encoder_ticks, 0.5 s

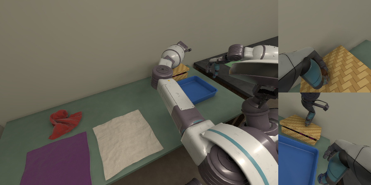R joints 139 82 -94 128 64 -79 63, 647 -396 161, 0 0 -100, 97 -26 0, 61, tips 21 17 154, 30 98 155, 5 98 155. L joints 130 -5 -93 52 64 -70 61, 956 -236 122, -1 0 -100, -100 2 1, 15, tips 21 -37 152, 30 -71 154, 6 -73 154. Torso joints 282. Base. Camera 47 497 773, 70 -29 -65, -42 -90 -5
3633,2977,981,3504,2779,1155,2768,61,21,17,154,30,98,155,5,98,155,3531,1996,991,2645,2775,1247,2744,15,21,-37,152,30,-71,154,6,-73,154,282,0,0,2048

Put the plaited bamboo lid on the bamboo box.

3633,2978,981,3504,2779,1155,2768,60,21,18,154,30,98,155,5,98,155,3528,1997,985,2654,2764,1251,2749,0,21,-50,148,29,-63,151,6,-67,152,282,0,0,2048
